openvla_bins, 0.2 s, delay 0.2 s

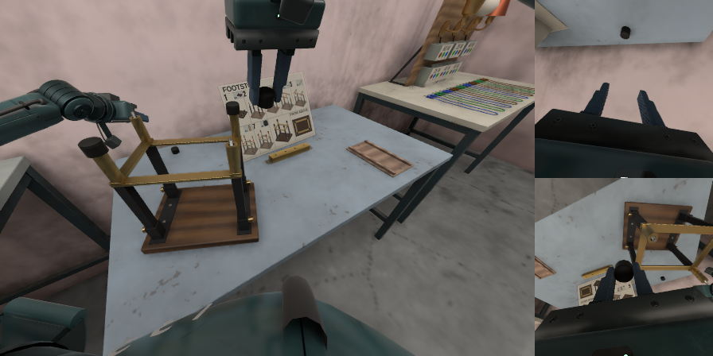R -3 -140 301, -11 58 81, -92 24 -30, 30. L -424 -190 580, -6 -15 99, -100 5 -5, 51. Base. Head 8 42. Camera 462, 0 -74 -67

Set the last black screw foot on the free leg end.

128 128 129 128 128 128 0 128 128 128 128 128 128 118 128 128 128 128 128
